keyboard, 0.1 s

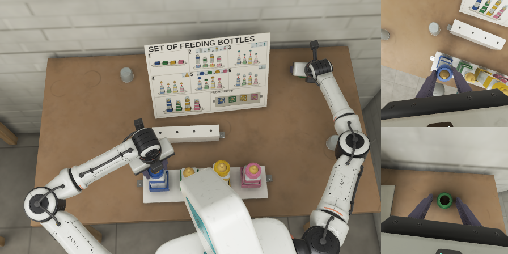R 412 1426 819, 3 87 50, 100 0 -7, 75. L -129 1288 381, 0 100 0, 87 -1 50, 50. Base. Camera 1446, -1 93 38, 100 1 0

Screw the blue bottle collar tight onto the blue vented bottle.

L> e10 x10
